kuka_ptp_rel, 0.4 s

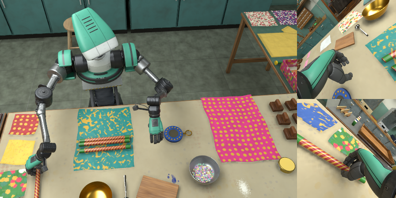R joints 107 28 -106 39 -113 91 -79, 687 -407 883, 1 0 -100, 0 -100 0, 21, tips 15 28 125, 21 64 126, 4 63 126, -12 63 122, -28 66 110. L joints 73 38 -33 91 47 -91 21, 642 238 970, -1 0 -100, -99 11 1, 33, tips 15 -23 124, 21 -70 126, 4 -71 125, -13 -71 122, -27 -74 109. Torso joints 175. Base. Camera 1478 26 2270, -65 14 -75, 20 98 1

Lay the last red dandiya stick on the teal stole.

R: GRIP(3.8)
R: SET_thumb({thumb_x 3.3, thumb_y 27.0, thumb_z -11.6})
R: SET_index({index_x -1.0, index_y -13.2, index_z -4.6})
R: SET_middle({middle_x -0.1, middle_y -5.5, middle_z -3.1})
R: SET_ring({ring_x -0.2, ring_y -2.1, ring_z -1.0})
R: SET_little({little_x 0.4, little_y -1.0, little_z 0.0})
